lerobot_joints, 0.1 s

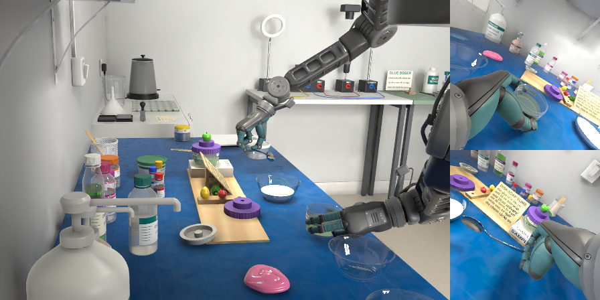R joints -49 51 14 99 84 -25 -38, 291 -488 60, -1 8 -100, 97 22 0, 0, tips 17 39 105, 20 50 106, 7 45 63, -10 43 56. L joints 24 16 -126 85 -55 -89 -165, 208 -32 25, 49 -74 -46, -84 -54 -2, 71, tips 15 -6 124, 24 -91 125, 6 -91 125, -10 -42 56. Torso joints 494. Base. Camera 584 889 433, -15 -96 -25, -99 14 3
{"right_j1.pos": -49.3, "right_j2.pos": 51.3, "right_j3.pos": 14.3, "right_j4.pos": 99.1, "right_j5.pos": 84.4, "right_j6.pos": -25.1, "right_j7.pos": -37.5, "right_grip.pos": 0, "right_thumb_x.pos": 17.3, "right_thumb_y.pos": 39.3, "right_thumb_z.pos": 105.1, "right_index_x.pos": 19.5, "right_index_y.pos": 49.8, "right_index_z.pos": 106.4, "right_middle_x.pos": 6.5, "right_middle_y.pos": 45.4, "right_middle_z.pos": 62.9, "right_ring_x.pos": -10.0, "right_ring_y.pos": 43.2, "right_ring_z.pos": 56.1, "left_j1.pos": 23.6, "left_j2.pos": 16.3, "left_j3.pos": -125.6, "left_j4.pos": 84.5, "left_j5.pos": -54.6, "left_j6.pos": -88.6, "left_j7.pos": -164.6, "left_grip.pos": 74, "left_thumb_x.pos": 15.2, "left_thumb_y.pos": -5.7, "left_thumb_z.pos": 124.5, "left_index_x.pos": 23.9, "left_index_y.pos": -91.3, "left_index_z.pos": 125.4, "left_middle_x.pos": 6.1, "left_middle_y.pos": -91.4, "left_middle_z.pos": 125.2, "left_ring_x.pos": -9.8, "left_ring_y.pos": -42.3, "left_ring_z.pos": 55.9, "t1.pos": 494.4, "forward.pos": 0.0, "left.pos": 0.0, "turn_left.pos": 0.0}

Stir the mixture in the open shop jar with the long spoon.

{"right_j1.pos": -49.2, "right_j2.pos": 52.9, "right_j3.pos": 17.2, "right_j4.pos": 103.1, "right_j5.pos": 88.5, "right_j6.pos": -30.6, "right_j7.pos": -24.0, "right_grip.pos": 0, "right_thumb_x.pos": 19.6, "right_thumb_y.pos": 54.2, "right_thumb_z.pos": 96.0, "right_index_x.pos": 22.6, "right_index_y.pos": 36.9, "right_index_z.pos": 97.3, "right_middle_x.pos": 6.5, "right_middle_y.pos": 45.4, "right_middle_z.pos": 62.8, "right_ring_x.pos": -9.9, "right_ring_y.pos": 42.7, "right_ring_z.pos": 56.2, "left_j1.pos": 23.6, "left_j2.pos": 16.3, "left_j3.pos": -125.6, "left_j4.pos": 84.6, "left_j5.pos": -54.6, "left_j6.pos": -88.6, "left_j7.pos": -164.7, "left_grip.pos": 58, "left_thumb_x.pos": 17.1, "left_thumb_y.pos": -38.6, "left_thumb_z.pos": 120.2, "left_index_x.pos": 22.8, "left_index_y.pos": -73.6, "left_index_z.pos": 125.4, "left_middle_x.pos": 5.5, "left_middle_y.pos": -75.8, "left_middle_z.pos": 123.3, "left_ring_x.pos": -9.8, "left_ring_y.pos": -41.9, "left_ring_z.pos": 56.6, "t1.pos": 493.9, "forward.pos": -0.1, "left.pos": 0.1, "turn_left.pos": 0.0}
